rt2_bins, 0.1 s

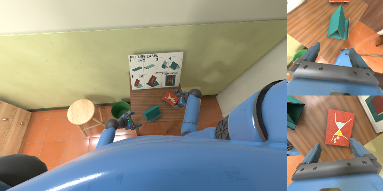R 427 -345 814, 25 21 -94, 85 -51 12, 94. L 336 -4 834, 24 -64 -73, -94 -35 0, 94. Base. Camera 92 -12 1701, 44 -8 -89, -19 -98 0

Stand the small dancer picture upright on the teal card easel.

0 129 127 128 134 130 112 0 128 128 128 128 128 128 0 128 128 128
